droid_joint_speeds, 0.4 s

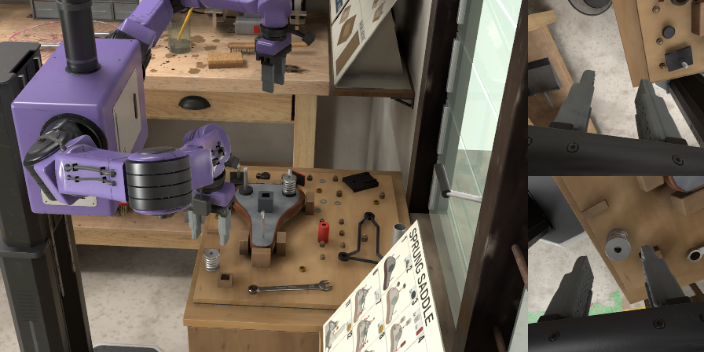R joints 116 42 61 139 72 81 -7, 308 -107 899, 0 0 -100, 97 -26 0, 52. L joints 153 77 41 119 66 119 -28, 410 349 1037, 0 0 -100, -43 -90 0, 44. Torso joints 722. Base. Camera 495 -1299 1793, -5 85 -53, 100 7 1

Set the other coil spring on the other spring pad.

[-0.18, -0.04, -0.17, -0.05, -0.22, -0.17, 0.11, 0.54, 0.00, 0.00, 0.00, 0.00, 0.00, 0.00, 0.00, 0.53, 0.000, 0.000, 0.000, 0.000]
